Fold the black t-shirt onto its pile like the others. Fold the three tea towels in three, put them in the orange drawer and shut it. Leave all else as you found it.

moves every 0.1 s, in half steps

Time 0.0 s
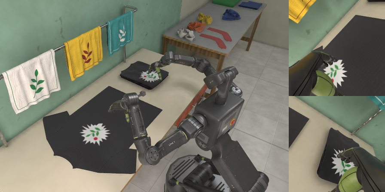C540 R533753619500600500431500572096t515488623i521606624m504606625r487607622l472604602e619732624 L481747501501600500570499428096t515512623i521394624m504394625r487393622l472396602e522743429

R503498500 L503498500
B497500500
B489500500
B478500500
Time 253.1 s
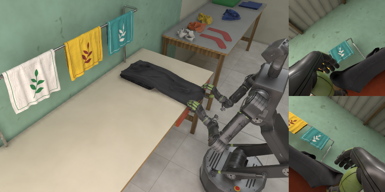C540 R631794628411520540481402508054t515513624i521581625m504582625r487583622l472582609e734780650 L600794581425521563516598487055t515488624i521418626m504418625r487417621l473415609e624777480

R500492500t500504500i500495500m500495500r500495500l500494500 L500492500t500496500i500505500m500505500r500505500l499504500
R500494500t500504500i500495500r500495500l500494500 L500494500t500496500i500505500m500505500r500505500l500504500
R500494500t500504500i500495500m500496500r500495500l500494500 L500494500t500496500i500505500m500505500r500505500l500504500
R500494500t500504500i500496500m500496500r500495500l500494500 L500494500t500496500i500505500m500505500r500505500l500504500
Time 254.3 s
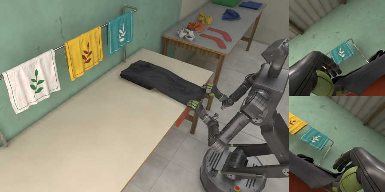C540 R630790628411520540481402508026t515525624i521565625m504567625r487563622l472563609e734779651 L599791581425521563516598487023t515475624i521438626m504436625r487435621l473430609e623776479

Rt500504500i500496500m500496500r500494500l500495500 L501496501t500496500i500506500m500505500r500505500l500505500
Rt500504500i500496500m500496500r500494500l500495500 Lt500495500i500506500m500505500r500505500l500505500
Rt500504500i500496500m500496500r500494500l500495500 Lt500495500i500506500m500505500r500505500l500506500
Rt500505500i500496500m500496500r500494499l500495500 Lt500495500i500506500m500505500r500505500l500506500
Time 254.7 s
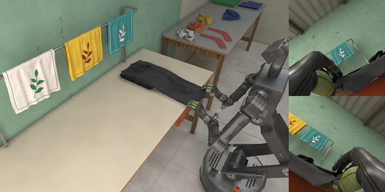C540 R630790628411520540481402508017t515530624i521560625m504562625r487555622l472556609e734779651 L599791582425521563516598487011t516469624i521445626m504442626r487442622l472437609e623776479

Rt500505500i500495500m500496500r500494499l500495500 Lt499495500i500507499m500505500r500505500l500506500
Rt500505500i500495500m500496500r500494500l500495500 Lt499495500i500507499m500505500r500505500l500506500
Rt500505500i500495500m500496500r500495500l500495500 Lt500495500m500506500r500505500l500506500
Rt500505500i500495500m500496500 Lt500494500i500504499m500506500r500505500l500506500
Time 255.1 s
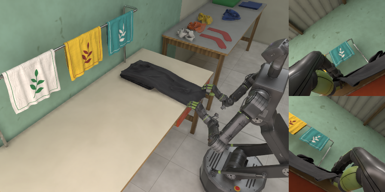C540 R630790628411520540481402508006t516535625i521555626m504558625r487548622l472550609e734779651 L599791582425521563516598487003t515467625i522450625m504448626r487448622l472444610e623776479

Rt500505500i500495500m500496500 Lt500496499m500506499r500505500l500506500
Rt500506500i500494499m500496500 Lt501488497i499507498m500504498r500505500l500506500
Rt500507499i500493498m500495500 Lt503473490i498515494m500507496
Rt500508499m500495500r500499500 Lt505461481i497521489m501511493
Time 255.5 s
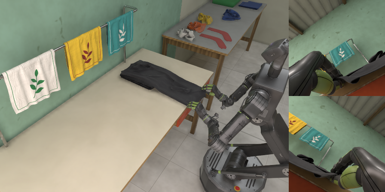C540 R630790628411520540481402508002t516536626i522553626m504554626r487548621l472549609e734779651 L599791582425521563516598487001t513466625i518450625m503449626r487453622l472451610e623776479

Rt499504499i499497500m500494500 Lt506459479i498523488m501512493
Rm500494499
Rt500513496i499493498m500497498
Rt502529489i499485494m500494496
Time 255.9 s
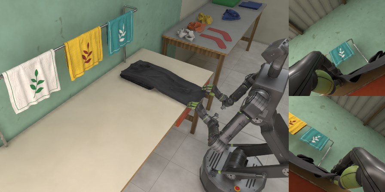C540 R630790628411520540481402508001t515536626i521552626m504551626r487547621l472549609e734779651 L599791582425521563516598487000t514464625i522449626m501450626r487453622l472451610e623776479

Rt505542480i498479490m501490494
Rt505544477i497477489m501488494
hold
hold
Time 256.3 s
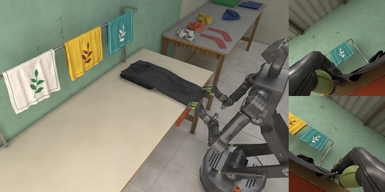C540 R630790628411520540481402508000t513539625i521553626m502551626r487547621l472549609e734779651 L599791582425521563516598487000t515464625i522449626m501450626r487453622l472451610e623776479

hold
Ri498475488
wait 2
R494486505496500496500 L496486501497500497500
R487470509495500491500 L491472505493500493500
R478454515495502486500 L484456509489500488500
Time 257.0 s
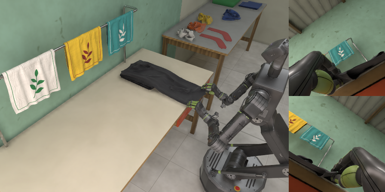C540 R629787629411524539478403510000t513539625i521553626m501551626r487547621l472549609e735778653 L598788582426524562518597484000t515463625i522449626m502451625r487453622l472451610e622775478

R469446520492500480500e489474526 L477446513488500484500m503510494
R464444522491500481500e483472529 L471442518487500482500
R461446525491500481500 L466446523487500485500
R461450525491500481500 L463450525488500487500e465470513
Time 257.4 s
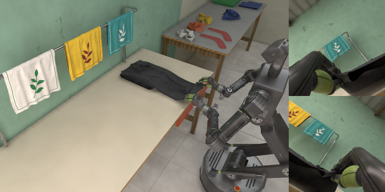C540 R621776634416539538464408516000t513539625i521553626m501551626r487547621l472549609e731773658 L592778586430539559530592475000t515463624i522449626m502451625r487453622l472451610e617769477

R461452525492500483500 L459450526488500487500
R461454525494500484500 L458450528487500485500
R461450528494500484500 L458450528489500485500
R462450527492500483500e461460525 L462450527489500485500
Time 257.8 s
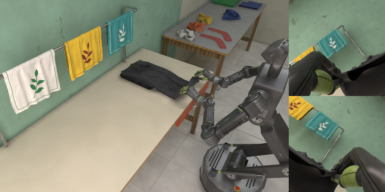C540 R612766639422551536453414521000t513539625i521553626m501551626r487547621l472549609e724767662 L583767592434552555539586467000t515463624i522449626m502451625r487453622l472451610e610763481

R462450524492500483500e458456525 L461448525488500487500
R461448525492500485500 L461446525488500487500
R461448525492500485500 L463448525489500485500
R463446525494500484500 L463446525491500487500e468452530
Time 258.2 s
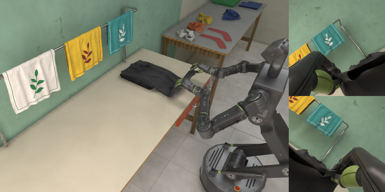C540 R603756645429562532443422526000t513539625i521553626m501551626r487547621l472549609e715758667 L574757598441563550548578459000t515463624i522449626m502451625r487453622l472451610e603754488

R463448525494500484500 L463446525489500488500
R463448525492500485500 L464448522489500488500
R463446525492500485500 L464446522491500487500
R464446522494500487500e460448507 L465444524492500488500
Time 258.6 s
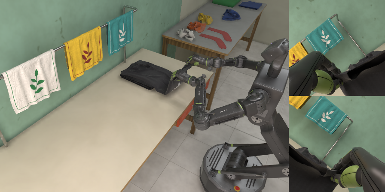C540 R595745651437572528434431530000t513539625i521553626m501551626r487547621l472549609e705748669 L565746604447572545555569454000t515463624i522449626m502451625r487453622l472451610e597744495

R465446524495500488500e460446504 L465444524491500490500
R466444523495500488500 L466442523492500491500
R468440521495500488500 L469440520492500491500
R469440520496500490500 L472442520492500491500
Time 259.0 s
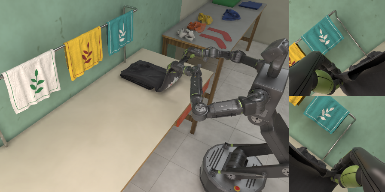C540 R587733656444579525428438532000t513539625i521553626m501551626r487547621l472549609e697737669 L558734609453579540560562449000t515463624i522449626m502451625r487453622l472451610e594734502

R469440520496500490500 L471440521495500491500
R469442520496500490500 L469442520495500491500e495452539
R469444523495500491500 L468442521492500491500e498448540
R465446524495500491500 L465444524492500491500e499448547
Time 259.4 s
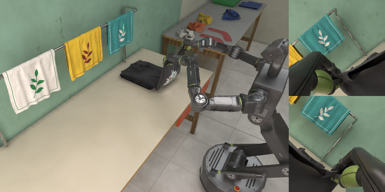C540 R580721660450584522423446534000t514539625i521553626m501551626r487547621l472549609e689726667 L551722613459584535564554446000t514463624i522449626m502451625r487453622l472451610e592723511

R463450525495500488500 L463448525492500491500
R459452526496500487500 L461452525492500491500
R456450529495500488500 L458450528492500491500
R453458529495500488500 L453458529492500491500
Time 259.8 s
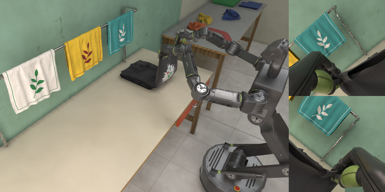C540 R571711666459589518418455536000t514539625i521553626m501551626r487547621l472549609e678715660 L542712619466589529568545442000t514463624i522449626m502451625r487453622l472451610e594712523

R455462531496500490500 L453462529492500491500
R463470525498502491500 L462470524493498493500
R475480517497502494500 L475478517496498496500
R488488508 L488488508
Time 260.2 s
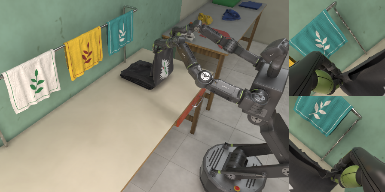C540 R563705672465593515415462538000t514539625i521553626m501551626r487547621l472549609e668703647 L533706625471593525571538440000t514463624i522449626m502451625r487453622l472451610e601702539

hold
hold
hold
hold
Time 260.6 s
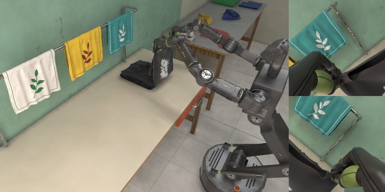C540 R562705672465592515416462538000t514539625i521553626m501551626r487547621l472549609e668703646 L533706625471592525571538440000t514463624i522449626m502451625r487453622l472451610e602701540

hold
R506498497 L504498496
hold
hold
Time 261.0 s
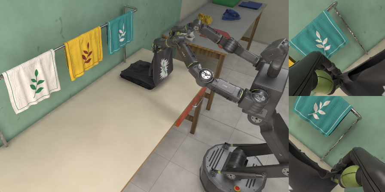C540 R562705672465592516416462538000t514539625i521553626m501551626r487547621l472549609e668703646 L533706625471592525571538440000t514463624i522449626m502451625r487453622l472451610e602702539

hold
R504498499
hold
hold
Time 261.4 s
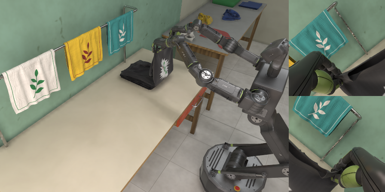C540 R562705672465592516416462538000t514539625i521553626m501551626r487547621l472549609e668703646 L533706625471592525571538440000t514463624i522449626m502451625r487453622l472451610e602702539

hold
hold
hold
hold
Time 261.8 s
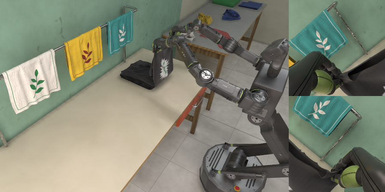C540 R562705672465592516416462538000t514539625i521553626m501551626r487547621l472549609e668703646 L533706625471592525571538440000t514463624i522449626m502451625r487453622l472451610e602702540

hold
hold
hold
hold
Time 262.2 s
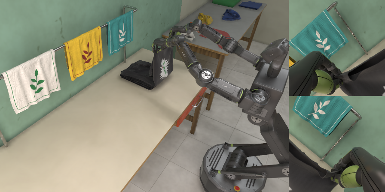C540 R562705672465592516416462538000t514539625i521553626m501551626r487547621l472549609e668703646 L533706625471592525571538440000t514463624i522449626m502451625r487453622l472451610e602702540

hold
hold
hold
hold
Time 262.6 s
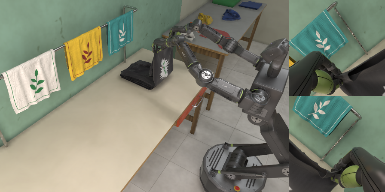C540 R562705672465592516416462538000t514539625i521553626m501551626r487547621l472549609e668703646 L533706625471592525571538440000t514463624i522449626m502451625r487453622l472451610e602702540

hold
hold
hold
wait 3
L504496496 B501500500
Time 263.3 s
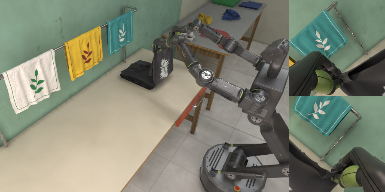C540 R562705672465592516416462538000t514539625i521553626m501551626r487547621l472549609e668703646 L533706625471592525571538440000t514463624i522449626m502451625r487453622l472451610e602702539

R506498497 L506496495
R507498496 L506498495 B502500500
R509498495 L507500493 B503500500
R510498493 L509498495 B504500500
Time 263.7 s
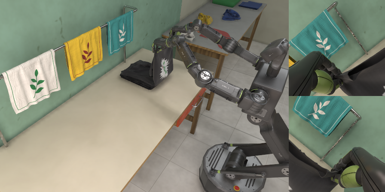C540 R562705672465592516416462538000t514539625i521553626m501551626r487547621l472549609e668704648 L533706625471592525571538440000t514463624i522449626m502451625r487453622l472451610e600702539

R510498493 L510498493 B504500500
R513498494 L513496494 B505500500
R515498492 L513496491 B506500500
R516498491 L516498491 B507500500
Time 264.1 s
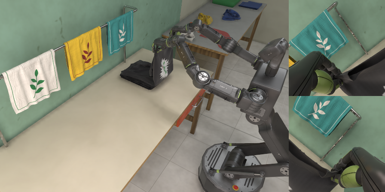C540 R563705672465592516416462538000t514539625i521553626m501551626r487547621l472549609e668705652 L533706625471592525571538441000t514463624i522449626m502451625r487453622l472451610e597703537

R516498491 L516498491 B508500500
R517498489499500499500 L516498488 B509500500
R518498487e509500510 L519498488 B509500500
R519496488e515500513 L520498487 B510500500
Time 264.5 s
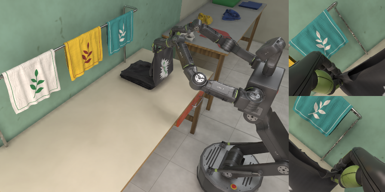C540 R563705672466593515416462538000t514539625i521553626m501551626r487547621l472549609e667706657 L533706625471592525571538441000t514463624i522449626m502451625r487453622l472451610e592705535

R523496487 L522496485 B511500500
R523498487 L520498487 B511500500
R522500485 L523498487 B511500500
R525498486 L526496484 B512500500
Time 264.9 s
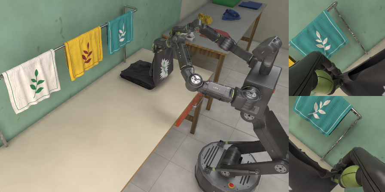C540 R563705672466593515416462538000t514539625i521553626m501551626r487547621l472549609e667708663 L533706625471592525571538441000t514463624i522449626m502451625r487453622l472451610e586706534

R525496486 L525496483e495498477 B513500500
R526496484 L526498484e495498480 B514500500
R526498481 L526498484 B514501500
R528498483 L526498484 B515501500
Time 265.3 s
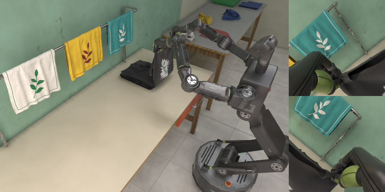C540 R563705672466593515416462538000t514539625i521553626m501551626r487547621l472549609e665709669 L533706625471592525571538441000t514463624i522449626m502451625r487453622l472451610e580707532

R528498483 L526498481499500499500 B515500501
R529496482 L529498482 B515500501
R530498483 L532498482 B516500500
R529496482 L531498480 B516500500
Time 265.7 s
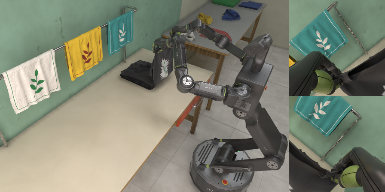C540 R563705671465593515416462538000t514539625i521553626m501551626r487547621l472549609e662711676 L534706624471593524571538441000t514463624i522449626m502451625r487453622l472451610e573708531

R529498482 L528498480 B516500500
R531498480 L531498480 B517500500
R533496480 L533496480 B517500500
R532498482 L532496482 B517500500
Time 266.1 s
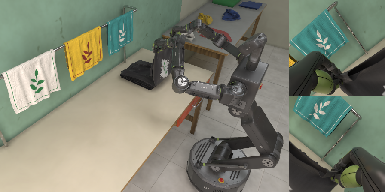C540 R563705671466593515416462538000t514539625i521553626m501551626r487547621l472549609e659711682 L534706624471593524571538441000t514463624i522449626m502451625r487453622l472451610e566709530

R531500480 L531498480 B517500500
R533496480e518498511 L532496479 B517500500
R531498480 L531498480 B517500500
R531496480 L532498482 B517500500
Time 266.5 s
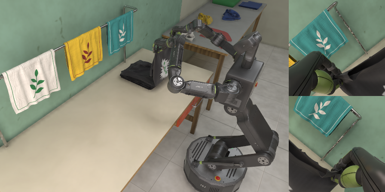C540 R563705671466593515415462538000t514539625i521553626m501551626r487547621l472549609e656711688 L534706624471593524571538441000t514463624i522449626m502451625r487453622l472451610e560709531

R533496480 L533498480e499498482 B517500500
R532498482 L531498480e501492483 B517500500
R531498480 L531496480 B517500500
R531498480 L531498480 B517500501
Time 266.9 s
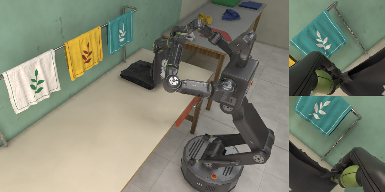C540 R564705671466593515415462538000t514539625i521553626m501551626r487547621l472549609e652712693 L534706624471593524571538441000t514463624i522449626m502451625r487453622l472451610e553708531

R529498482 L529498482 B517500500
R529498482 L529498482 B516500500
R529496482 L530498483 B516501500
R530496483 L529498482 B515501500
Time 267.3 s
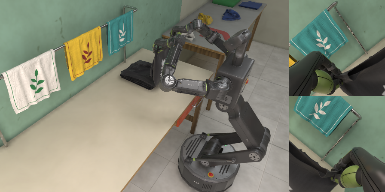C540 R563705671465593515415462538000t514539625i521553626m501551626r487547621l472549609e648712698 L534706624471593524571538441000t514463624i522449626m502451625r487453622l472451610e547708532

R529498482 L529496482 B515500500
R528498483 L528498483 B514500500
R526498484 L526498484 B514500500
R526498484 L526498484 B514500500
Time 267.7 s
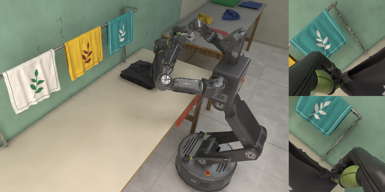C540 R564705670466593515415462538000t514539625i521553626m501551626r487547621l472549609e644711702 L534706623471593524571538441000t514463624i522449626m502451625r487453622l472451610e542708534

R523498484 L525496486 B513500501
R523496487 L522498485 B513500500
R523496487 L522498485 B512500500
R522498488 L522498485 B511500500
